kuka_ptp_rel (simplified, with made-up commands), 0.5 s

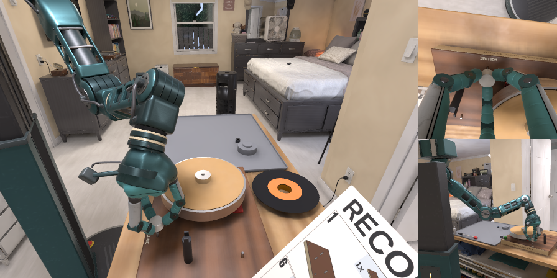R joints 73 37 72 -36 -91 -121, 170 -518 88, 0 0 -100, 75 66 0, 20, tips 0 -19 152, 15 9 152, -17 10 152. Torso joints 789. Base. Camera 115 -830 423, 43 77 -47, 87 -49 -1

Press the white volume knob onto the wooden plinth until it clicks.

PTP_REL {A1 0.05, A2 -0.90, A3 -1.17, A4 0.01, A5 1.71, A6 1.17}
GRIP(5.0)
